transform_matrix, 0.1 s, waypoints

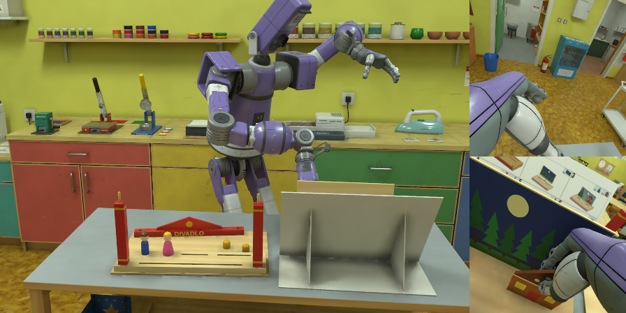R 566 -136 124, 14 9 -99, 75 -66 5, 3, tips 15 36 124, 24 54 126, 6 55 125, -10 42 56. L 477 245 513, 64 -40 -65, -53 -85 0, 96, tips 15 12 123, 21 -106 124, 4 -106 125, -13 -107 122. Base. Camera 1709 -1170 704, -81 51 -27, 53 85 0
right matrix: 0.642 0.753 0.143 0.566 0.750 -0.656 0.087 -0.136 0.159 0.051 -0.986 0.124; gripper: 0.003; thumb: 0.015 0.036 0.124; index: 0.024 0.054 0.126; middle: 0.006 0.055 0.125; ring: -0.010 0.042 0.056
left matrix: 0.553 -0.532 0.642 0.477 -0.351 -0.847 -0.400 0.245 0.756 -0.004 -0.655 0.513; gripper: 0.096; thumb: 0.015 0.012 0.123; index: 0.021 -0.106 0.124; middle: 0.004 -0.106 0.125; ring: -0.013 -0.107 0.122
base: 0.000 0.000 0.000

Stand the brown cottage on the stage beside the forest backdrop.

right matrix: 0.643 0.753 0.142 0.567 0.750 -0.656 0.088 -0.136 0.159 0.050 -0.986 0.124; gripper: 0.006; thumb: 0.015 0.035 0.124; index: 0.025 0.055 0.126; middle: 0.006 0.056 0.125
left matrix: 0.553 -0.531 0.642 0.477 -0.349 -0.847 -0.400 0.245 0.757 -0.003 -0.654 0.513
